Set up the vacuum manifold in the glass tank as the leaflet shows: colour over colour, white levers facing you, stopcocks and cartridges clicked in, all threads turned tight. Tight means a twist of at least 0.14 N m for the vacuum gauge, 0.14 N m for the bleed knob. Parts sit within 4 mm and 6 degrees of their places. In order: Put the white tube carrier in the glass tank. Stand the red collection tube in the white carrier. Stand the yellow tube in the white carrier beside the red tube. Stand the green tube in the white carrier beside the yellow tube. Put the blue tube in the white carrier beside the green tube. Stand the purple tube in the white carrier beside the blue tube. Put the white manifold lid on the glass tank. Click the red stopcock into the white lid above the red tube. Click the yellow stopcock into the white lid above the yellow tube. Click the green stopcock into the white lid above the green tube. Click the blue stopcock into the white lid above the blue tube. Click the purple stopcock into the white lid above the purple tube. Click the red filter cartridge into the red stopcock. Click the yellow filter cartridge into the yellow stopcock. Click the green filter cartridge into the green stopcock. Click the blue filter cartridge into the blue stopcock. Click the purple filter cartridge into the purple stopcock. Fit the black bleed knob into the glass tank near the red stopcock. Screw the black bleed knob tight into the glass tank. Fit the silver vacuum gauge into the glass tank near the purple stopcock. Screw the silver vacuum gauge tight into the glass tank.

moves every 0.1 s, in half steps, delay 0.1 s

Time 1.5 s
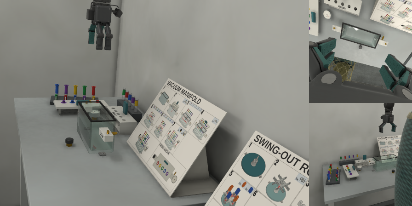C516 R453551587501600500538500408112e366428535

hold
B502500506
B505500521
R501500506 B508500537
B511500545
B510500541
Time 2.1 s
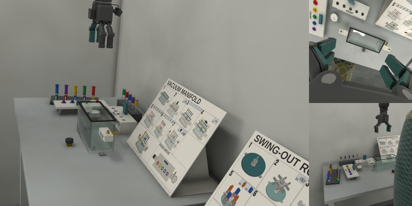C516 R452551601500600501545500411112e369428541

B506500527
hold
R497496492
hold
R501502501
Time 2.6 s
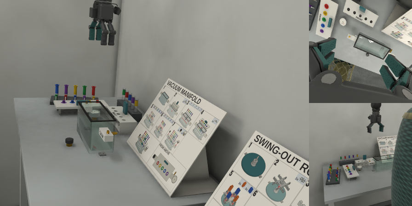C516 R451551613501600500551500414112e372428550

hold
hold
hold
R507512507500490500500
R517532517500474500460
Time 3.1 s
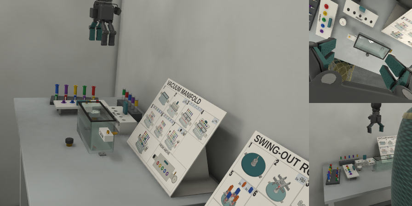C516 R451552614501600500552500414112e372428550

R533560532500452500460
R546582544500434500460
R555598553500422500460
R558604556500414500470
R559608557501410501500
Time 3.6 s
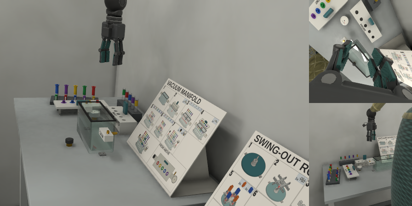C516 R462571624500600500589500455043e393440552

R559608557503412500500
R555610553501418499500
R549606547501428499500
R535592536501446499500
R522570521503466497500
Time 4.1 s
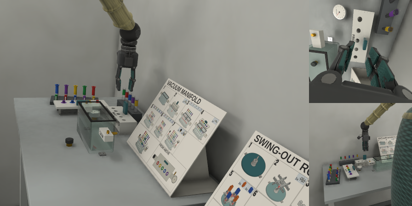C516 R477600638499600499596501528040e421469558

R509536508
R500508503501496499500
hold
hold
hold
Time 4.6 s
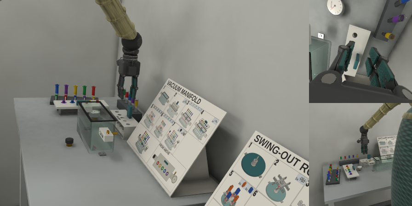C516 R479607640500600500592500538040e426477561

hold
R503500489
R509502476
R518506456
R522508446
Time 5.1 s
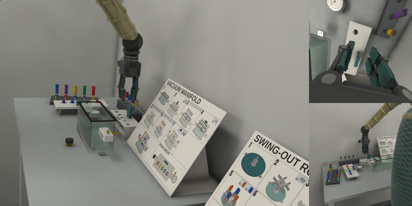C516 R480608637500600500592500538040e426476559

R520506453
R511504472
R504502487
R500500497500500500500
hold
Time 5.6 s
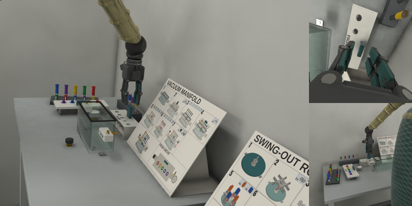C516 R484609628500600500593500538040e428476552

hold
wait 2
R500498503
hold
R499500501
hold
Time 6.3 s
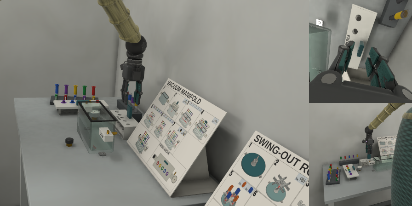C516 R484609628500600500593500538040e428476552

hold
R499510501
R499520501
R500524500
R500520500
R499512499
